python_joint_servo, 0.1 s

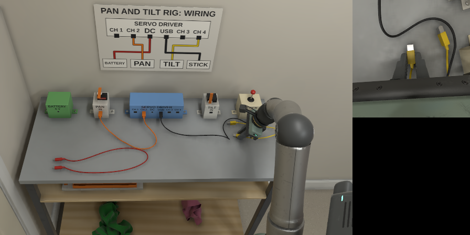R joints 37 22 -23 112 42 48 -116, 380 -365 18, 39 8 -92, 46 -88 12, 14. Torso joints 342. Camera 88 599 1154, 36 -57 -74, -80 -60 7
arm.servo_j([0.651, 0.377, -0.400, 1.951, 0.737, 0.838, -2.031])
arm.gripper.move(0.014)
torso.move(0.342)

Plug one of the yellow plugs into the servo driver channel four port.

arm.servo_j([0.630, 0.435, -0.443, 1.879, 0.712, 0.955, -1.970])
arm.gripper.move(0.012)
